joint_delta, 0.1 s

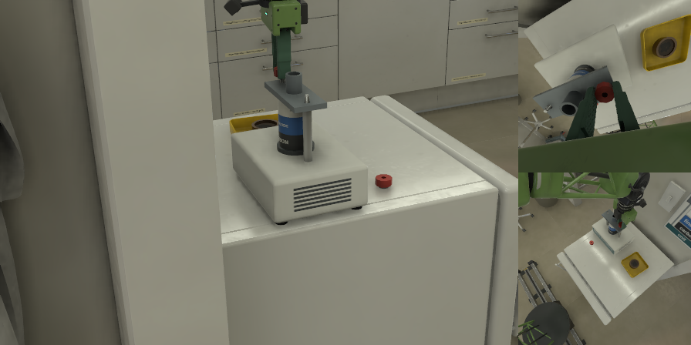R joints 9 45 79 0 57 -167, 976 -152 198, 0 0 -100, -37 -93 0, 27. Torso joints 664. Base. Camera 1713 962 627, -47 -78 -42, -84 54 -4

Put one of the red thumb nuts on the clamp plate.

R500502502500497585491 B500500500
